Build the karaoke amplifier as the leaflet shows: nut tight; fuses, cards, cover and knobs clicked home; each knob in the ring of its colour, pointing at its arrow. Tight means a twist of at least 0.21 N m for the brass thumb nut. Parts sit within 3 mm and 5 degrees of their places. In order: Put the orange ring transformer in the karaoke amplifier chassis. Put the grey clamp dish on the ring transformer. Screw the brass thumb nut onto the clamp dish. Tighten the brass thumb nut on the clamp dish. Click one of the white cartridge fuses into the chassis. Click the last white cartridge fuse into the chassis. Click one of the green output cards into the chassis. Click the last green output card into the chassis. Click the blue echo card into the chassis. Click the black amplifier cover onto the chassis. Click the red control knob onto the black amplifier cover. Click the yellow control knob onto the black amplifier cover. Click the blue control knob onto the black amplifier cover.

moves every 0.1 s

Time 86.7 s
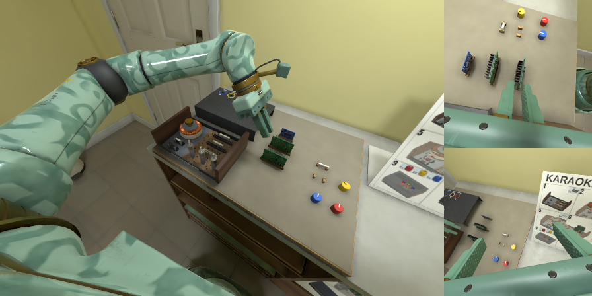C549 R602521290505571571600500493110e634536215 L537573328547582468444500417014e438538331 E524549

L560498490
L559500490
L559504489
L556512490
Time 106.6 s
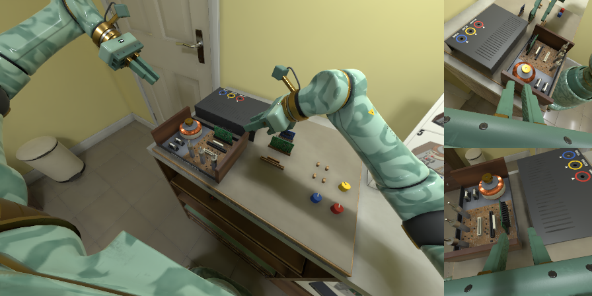C549 R526574339442571541556499583032e593568266 L451554367569571484476500403014e391534309 E524549

R562496483e538500472
R562498483499499500500e537498470
R561502483e533499469
R551510487
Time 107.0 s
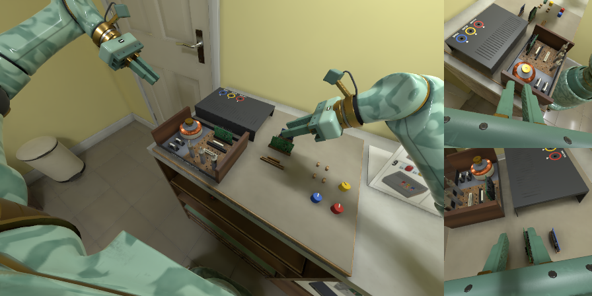C549 R551574333442571540556499583032e608568253 L451554367569571484476500403014e391534309 E524549

R533520493
R516521498
R505511500
hold
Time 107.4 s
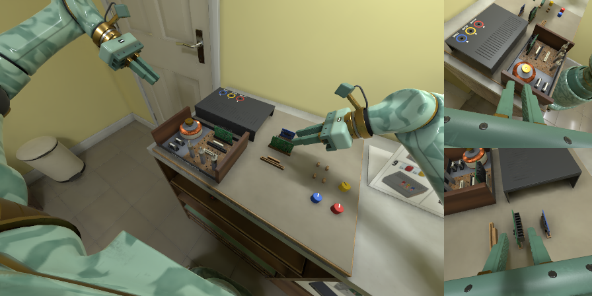C549 R557580332441571539555500583032e612570247 L451554367569571484476500403014e391534309 E524549

hold
R495506503
R490512507500501500500
R486516509
R486515508
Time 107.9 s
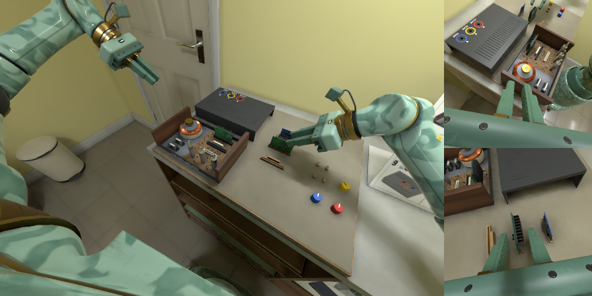C549 R554584334442571540556500583032e609572249 L451554367569571484476500403014e391534309 E524549

R488513507
R491510505
R495505502
hold
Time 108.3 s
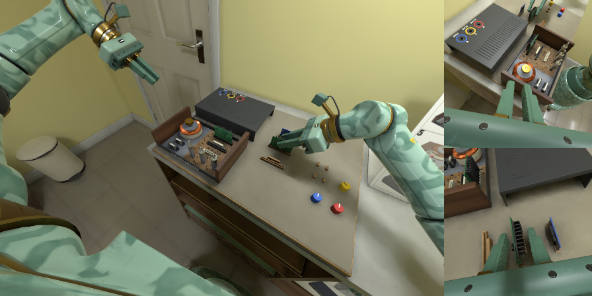C549 R550589337442571540556500583032e606574251 L451554367569571484476500403014e391534309 E524549

hold
R500499500500500500468
hold
hold
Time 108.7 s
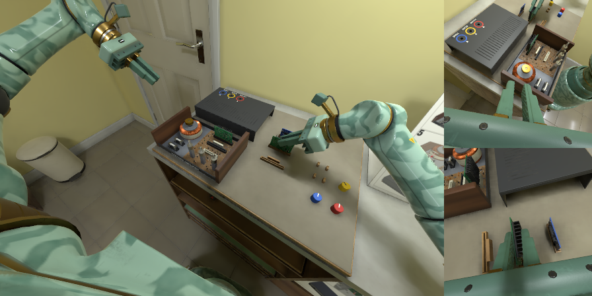C549 R550589337442571540556500583013e606574251 L451554367569571484476500403014e391534309 E524549

hold
R500498499
R500490499
R500480500
R497468500
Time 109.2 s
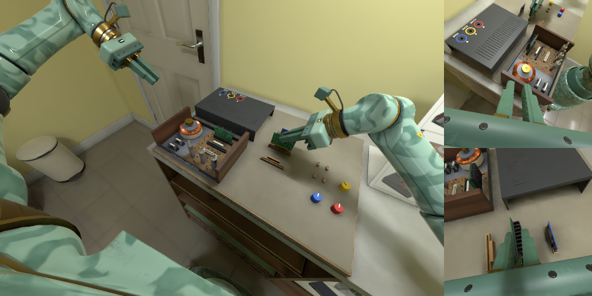C549 R550583337442571540556500583013e607572252 L451554367569571484476500403014e391534309 E524549

R492459499
R478458500e492481519
R463464500e484485523
R450475500e477490525
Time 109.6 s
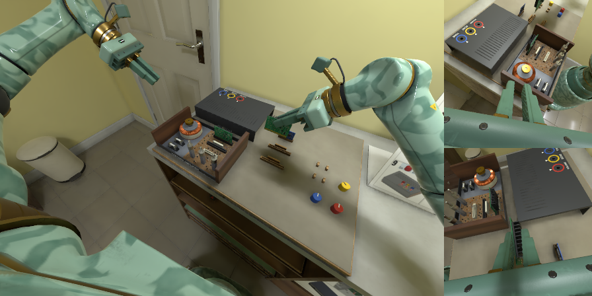C549 R539567337442571540556500583013e604564259 L451554367569571484476500403014e391534309 E524549

R445487500e473495524
R443494500e469499522
R442498500e467500521
R443505500e465503518
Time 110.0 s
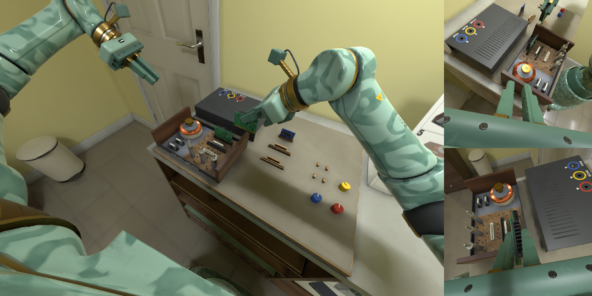C549 R515566337442571539556500583013e592563269 L451554367569571484476500403014e391534309 E524549

R445512499e465507514
R456522499
R468530499
R483531500
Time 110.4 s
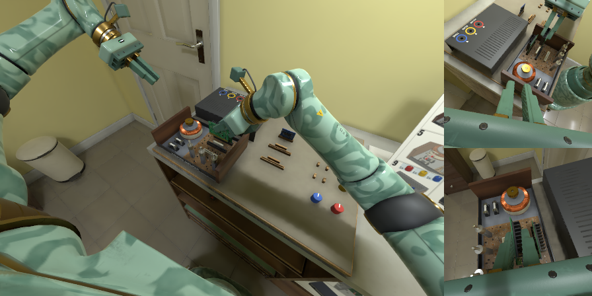C549 R498576337442571540556500583013e579567272 L451554367569571484476500403014e391534309 E524549

R493526499
R499515499
R500505499
hold
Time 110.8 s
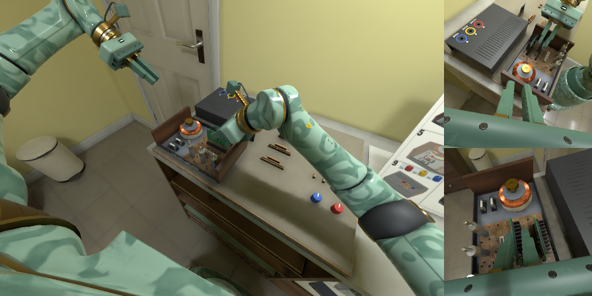C549 R497581337442571540556500583013e578572271 L451554367569571484476501403014e391534309 E524549

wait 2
R501501499
R501503499501499500500
R500505499
R500505499
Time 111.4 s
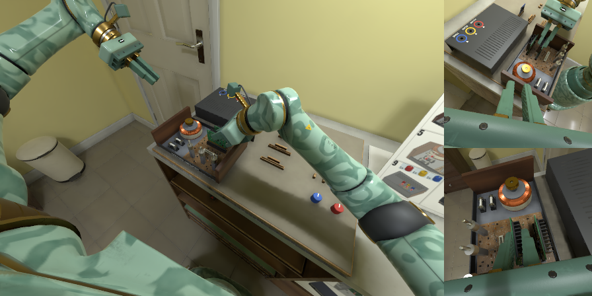C549 R497583337441571540555499583013e578572270 L451554367569571484476500403014e391534309 E524549

R500505499
R500505499
R500505500
R500506500
